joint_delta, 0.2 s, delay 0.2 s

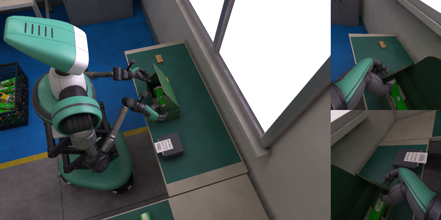R joints 3 18 -35 131 -32 -89 136, 457 -124 125, 76 34 -56, 21 -94 -28, 30, tips 15 24 125, 24 70 125, 7 69 125, -10 39 63, -21 39 58. L joints 5 17 -36 135 -29 -93 130, 446 103 143, 70 -40 -59, -28 -92 29, 32, tips 15 -23 125, 21 -70 125, 4 -70 125, -13 -71 122, -28 -73 109. Torso joints 244. Base. Camera 180 -801 1323, 21 48 -85, 94 -34 4

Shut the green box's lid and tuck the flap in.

R545497431565413380382500t500500500i500500500m500500500r500501503l500500502 L539514646532718453384522t500514500i500487500m500487500r500487500l501490500 B500500500
